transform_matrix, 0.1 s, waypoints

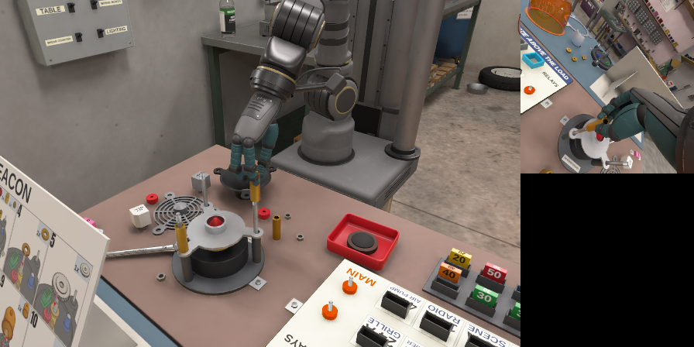R 493 130 178, 0 -2 -100, 100 0 0, 7, tips 12 29 104, 20 47 105, 5 49 105. Base. Camera 852 441 470, -65 -55 -52, -64 77 -2
matrix: 0.003 1.000 -0.003 0.493 1.000 -0.003 -0.023 0.130 -0.023 -0.003 -1.000 0.178; gripper: 0.007; thumb: 0.012 0.029 0.104; index: 0.020 0.047 0.105; middle: 0.005 0.049 0.105
base: 0.000 0.000 0.000

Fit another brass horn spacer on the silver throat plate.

matrix: 0.003 1.000 -0.003 0.493 1.000 -0.003 -0.023 0.130 -0.023 -0.003 -1.000 0.174; gripper: 0.000; thumb: 0.013 0.038 0.101; index: 0.019 0.042 0.103; middle: 0.005 0.045 0.104
